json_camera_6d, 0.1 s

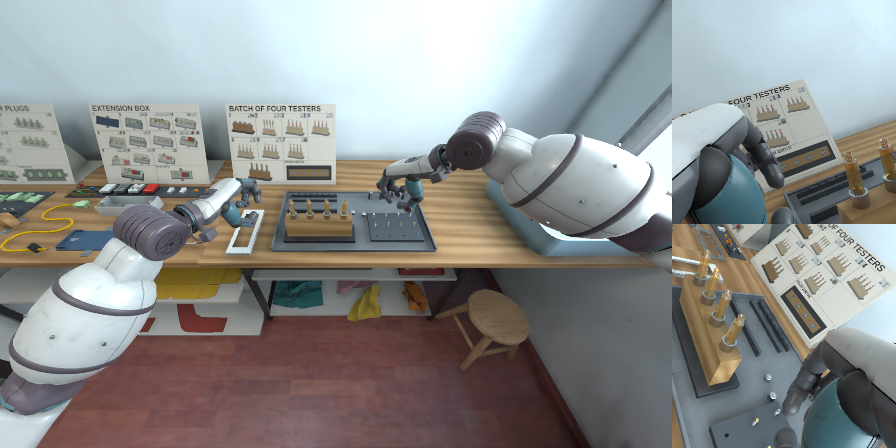R 166 -54 629, -1 70 71, -64 -55 53, 4, tips 24 40 133, 27 76 136, 9 54 93. L -218 -43 624, 40 25 88, -7 97 -24, 10, tips 24 -36 133, 26 -80 135, 9 -54 92. Base. Head 0 45. Camera 545, 0 -71 -71
{"right": {"position": [0.166, -0.054, 0.629], "rotation": [-0.765, 0.452, -0.458, -0.643, -0.552, 0.530], "gripper": 0.004, "thumb": [0.024, 0.040, 0.133], "index": [0.027, 0.076, 0.136], "middle": [0.009, 0.054, 0.093]}, "left": {"position": [-0.218, -0.043, 0.624], "rotation": [0.915, -0.033, -0.402, -0.071, 0.968, -0.239], "gripper": 0.010, "thumb": [0.024, -0.036, 0.133], "index": [0.026, -0.080, 0.135], "middle": [0.009, -0.054, 0.092]}, "base": [0.000, 0.000, 0.000], "head": [0.000, 0.786]}

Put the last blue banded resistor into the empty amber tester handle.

{"right": {"position": [0.211, -0.032, 0.649], "rotation": [-0.765, 0.457, -0.453, -0.644, -0.548, 0.534], "gripper": 0.004, "thumb": [0.024, 0.041, 0.133], "index": [0.027, 0.076, 0.136], "middle": [0.009, 0.054, 0.093]}, "left": {"position": [-0.218, -0.043, 0.624], "rotation": [0.916, -0.033, -0.400, -0.070, 0.968, -0.240], "gripper": 0.010, "thumb": [0.024, -0.036, 0.133], "index": [0.026, -0.080, 0.135], "middle": [0.008, -0.054, 0.092]}, "base": [0.000, 0.000, 0.000], "head": [0.000, 0.786]}
